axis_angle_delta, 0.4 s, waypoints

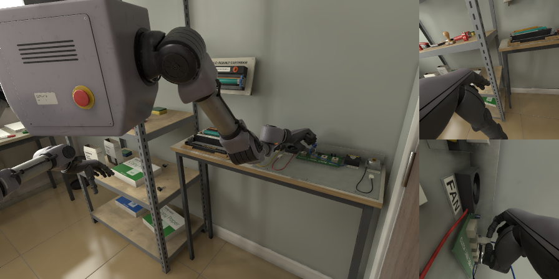R 501 -648 43, -32 -80 -50, 85 -48 22, 2, tips 15 34 108, 22 58 109, 5 45 62, -12 43 56, -28 40 50. L 223 217 13, 9 -37 -92, -100 -7 -7, 96, tips 15 12 123, 26 -105 124, 5 -106 125, -16 -106 122, -40 -102 103. Base. Camera -498 -387 503, 91 19 -38, 18 -98 -7

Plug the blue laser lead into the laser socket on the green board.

right position: -0.2 0.0 -0.7; rotation: 0.28 -0.96 0.04 1.5; gripper: 0.0; thumb: 0.1 0.8 -0.3; index: -0.1 -0.9 -0.5; middle: 0.0 -0.1 0.1; ring: 0.0 -0.1 0.1; little: 0.0 -0.1 0.1
left position: 0.0 0.0 0.0
base: 0.0 0.0 0.0
